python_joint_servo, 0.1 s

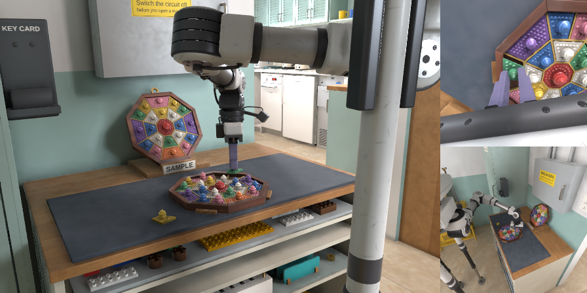R joints -80 98 105 115 88 74 73, 639 184 64, -1 -1 -100, -96 28 1, 15. Torso joints 646. Base. Camera -309 513 365, 93 -29 -24, -30 -95 -3
arm.servo_j([-1.402, 1.715, 1.825, 2.009, 1.533, 1.286, 1.273])
arm.gripper.move(0.015)
torso.move(0.646)
base.move(0.000, 0.000, 0.000)

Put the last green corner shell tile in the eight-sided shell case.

arm.servo_j([-1.399, 1.706, 1.837, 2.005, 1.546, 1.278, 1.269])
arm.gripper.move(0.000)
